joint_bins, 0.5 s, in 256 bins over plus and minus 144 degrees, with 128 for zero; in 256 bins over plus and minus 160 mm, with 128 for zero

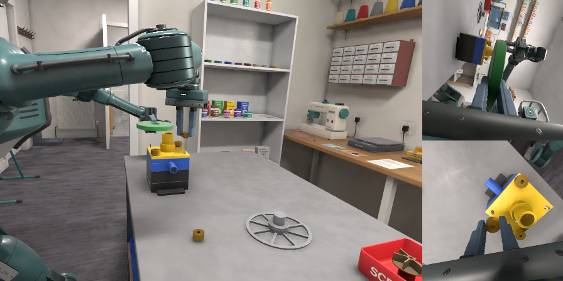R joints 102 16 -90 79 -79 96 -161, 497 -39 176, -1 -1 -100, -70 71 0, 24. L joints 85 49 -119 45 16 105 155, 504 303 141, -15 -99 1, 1 0 100, 16. Torso joints 365. Base. Camera 203 -714 323, 48 85 -22, 88 -48 6

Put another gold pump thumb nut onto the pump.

127 128 127 129 127 127 128 0 128 128 128 128 128 128 128 32 128 128 128 128
